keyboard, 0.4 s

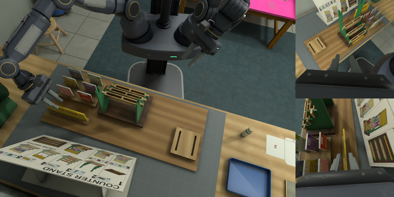R -338 750 377, 50 86 -15, -29 0 -96, 24. L 182 600 497, -48 83 -28, -50 0 86, 31. Base. Camera 874, 4 88 48, 100 -5 0

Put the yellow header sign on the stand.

R> a2 f1 s1
